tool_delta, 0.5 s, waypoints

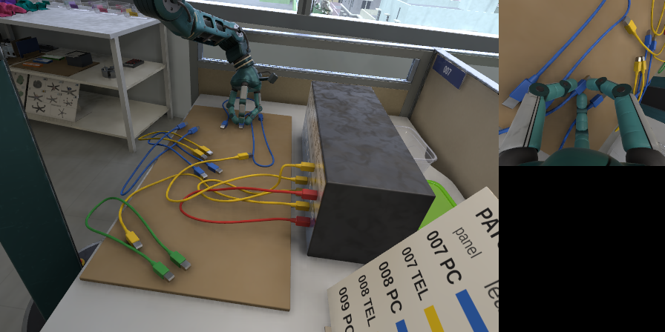R 8 414 842, -6 81 -58, -90 -29 -32, 19, tips 0 -17 152, 15 9 152, -16 9 152. Base. Camera 442, 4 57 82, 100 -7 0

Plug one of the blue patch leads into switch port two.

R499500504500500500502t500498501i500500500m501499500 B500500500
